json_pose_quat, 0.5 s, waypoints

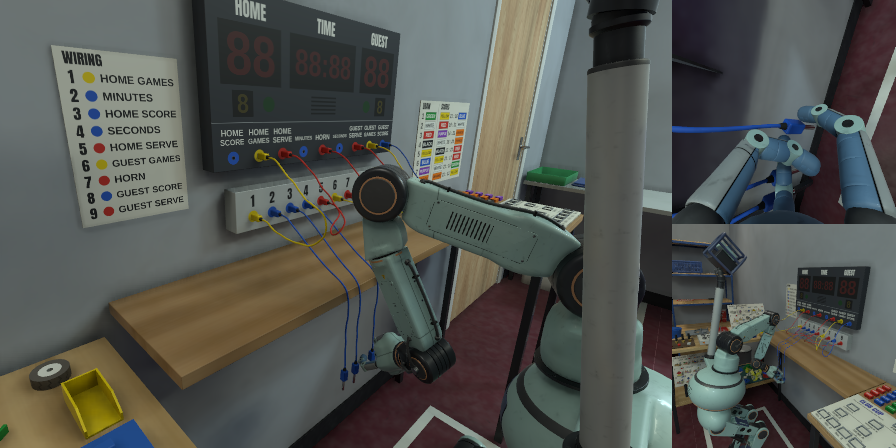R 368 21 643, 78 -34 -52, -46 26 -85, 38, tips 0 28 102, 23 13 146, -23 13 147. Base. Camera -92 719 1262, 62 -72 -32, -74 -67 5
{"arm": {"position": [0.368, 0.021, 0.643], "rotation": [0.280, -0.460, 0.742, -0.400], "gripper": 0.038, "thumb": [0.000, 0.028, 0.102], "index": [0.023, 0.013, 0.146], "middle": [-0.023, 0.013, 0.147]}, "base": [0.000, 0.000, 0.000]}

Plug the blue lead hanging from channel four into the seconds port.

{"arm": {"position": [0.368, 0.021, 0.644], "gripper": 0.009, "index": [0.008, 0.004, 0.144], "middle": [-0.007, 0.004, 0.143]}}
